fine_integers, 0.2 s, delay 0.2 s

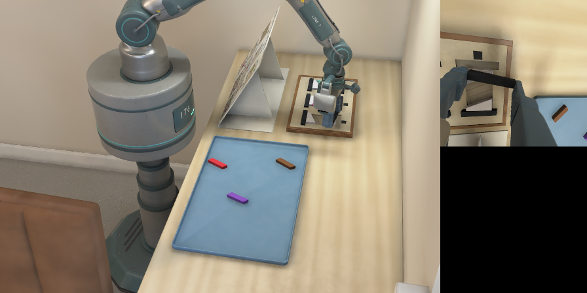R 605 153 839, -1 -16 -99, -1 -99 16, 78. Base. Camera 958 -1368 1992, -35 70 -63, 91 41 -5
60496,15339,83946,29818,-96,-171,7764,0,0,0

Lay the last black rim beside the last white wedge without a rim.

62263,18895,82757,29773,2701,164,7381,2,20,2
